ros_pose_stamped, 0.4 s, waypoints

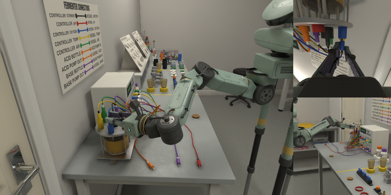R 886 336 187, 86 -50 -13, 50 87 -2, 13. Base. Camera 692 969 528, 9 -92 -37, -100 -8 -4
pose: {position: {x: 0.8863, y: 0.3362, z: 0.1874}, orientation: {x: 0.187, y: 0.728, z: -0.180, w: 0.635}}
gripper: {position: 0.0129}
base: {forward: 0.0000, left: 0.0000, turn_left: 0.000}

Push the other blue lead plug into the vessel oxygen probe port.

pose: {position: {x: 0.8861, y: 0.3362, z: 0.1755}, orientation: {x: 0.186, y: 0.728, z: -0.181, w: 0.634}}
gripper: {position: 0.0000}
base: {forward: -0.0001, left: 0.0000, turn_left: 0.000}
